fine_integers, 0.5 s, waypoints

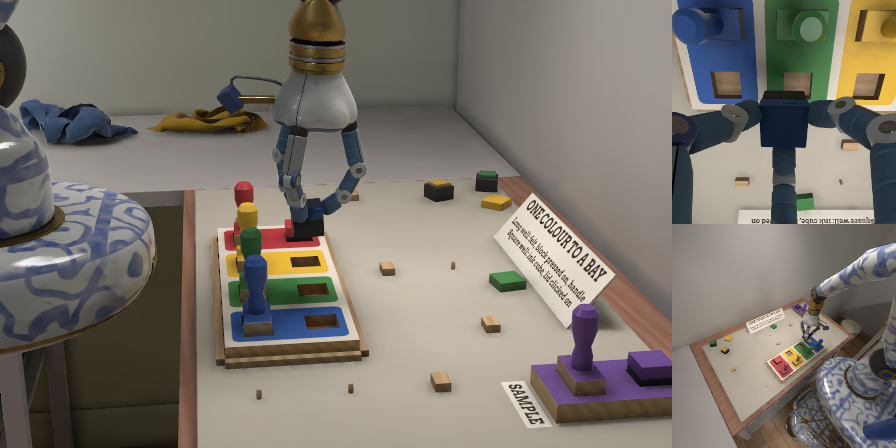R 402 11 146, -6 1 -100, 48 87 -2, 31, tips 0 -26 146, 22 13 145, -17 10 144. Base. Camera 296 -1082 507, 12 94 -33, 99 -12 0
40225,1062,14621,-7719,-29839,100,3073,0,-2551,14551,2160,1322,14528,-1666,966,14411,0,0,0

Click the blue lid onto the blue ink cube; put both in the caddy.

41062,-5600,8496,-7745,-29872,206,1576,0,-1574,14169,885,413,13925,-638,460,13943,-3,6,0
